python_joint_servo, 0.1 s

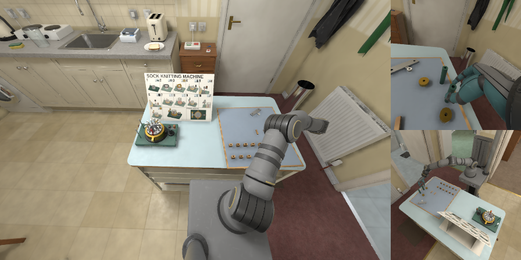R joints 23 62 -44 73 98 52 -52, 527 -379 74, 32 35 -88, 74 -67 0, 15, tips 13 20 104, 13 58 106, 5 37 62. Torso joints 536. Base. Camera 13 159 698, 58 1 -81, 2 -100 0
arm.servo_j([0.402, 1.084, -0.777, 1.278, 1.709, 0.900, -0.905])
arm.gripper.move(0.015)
arm.move_thumb(0.013, 0.020, 0.104)
arm.move_index(0.013, 0.058, 0.106)
arm.move_middle(0.005, 0.037, 0.062)
torso.move(0.536)
base.move(0.000, 0.000, 0.000)

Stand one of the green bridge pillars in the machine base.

arm.gripper.move(0.007)
arm.move_thumb(0.013, 0.025, 0.104)
arm.move_index(0.013, 0.053, 0.106)
